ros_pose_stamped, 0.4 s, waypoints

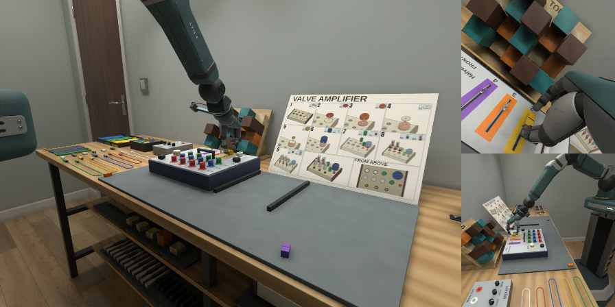R 713 -204 84, 8 7 -99, 90 -44 4, 18, tips 15 24 125, 15 70 126, 6 44 72. Base. Camera -104 -406 266, 94 23 -23, 24 -97 -1
pose: {position: {x: 0.7126, y: -0.2042, z: 0.0844}, orientation: {x: -0.846, y: -0.530, z: -0.052, w: 0.008}}
gripper: {position: 0.0182}
thumb: {thumb_x: 0.0153, thumb_y: 0.0237, thumb_z: 0.1247}
index: {index_x: 0.0154, index_y: 0.0697, index_z: 0.1257}
middle: {middle_x: 0.0063, middle_y: 0.0441, middle_z: 0.0718}
base: {forward: 0.0000, left: 0.0000, turn_left: 0.000}

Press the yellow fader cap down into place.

pose: {position: {x: 0.7126, y: -0.2041, z: 0.0924}, orientation: {x: -0.846, y: -0.531, z: -0.052, w: 0.008}}
thumb: {thumb_x: 0.0151, thumb_y: 0.0240, thumb_z: 0.1247}
index: {index_x: 0.0153, index_y: 0.0695, index_z: 0.1257}
middle: {middle_x: 0.0059, middle_y: 0.0438, middle_z: 0.0742}
